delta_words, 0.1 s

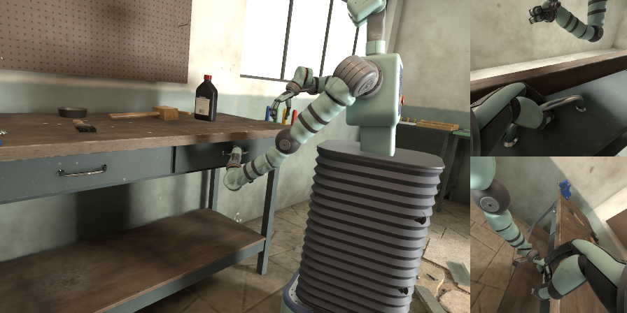R 204 125 1337, 0 100 0, -90 0 -43, 42, tips 13 12 105, 18 66 105, 3 67 105. L 34 305 1398, -5 9 99, -1 100 -9, 0, tips 11 -42 101, 18 -39 104, 5 -32 99. Base. Camera 1085, 2 23 97, 100 -9 0

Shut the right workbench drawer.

R left 4 down 2 away 2 tipaway 0 open 1t500499500i500501501m500500500 L up 1 away 1 tipaway 0t505477486i498517490m500500501 B500500500
